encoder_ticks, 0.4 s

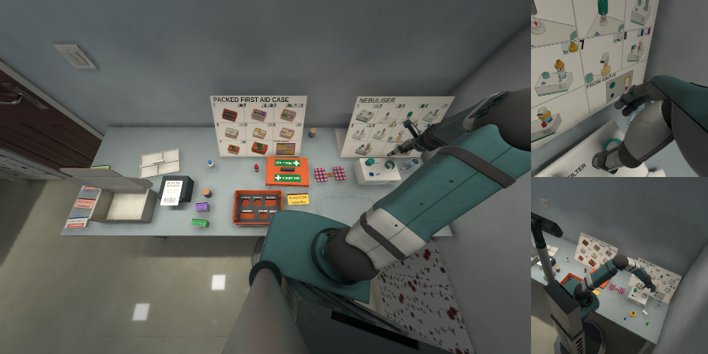R joints 29 38 104 13 24, 571 -248 144, -1 29 -96, 64 -73 -23, 70, tips 15 4 124, 24 89 126, 6 89 126. Torso joints 694. Base. Camera -3 190 822, 38 12 -92, 29 -96 0
2374,2481,3227,2193,2327,70,15,4,124,24,89,126,6,89,126,694,0,0,2048

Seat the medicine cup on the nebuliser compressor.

2405,2534,3106,2343,2471,70,15,5,125,24,89,126,6,89,126,694,0,0,2048
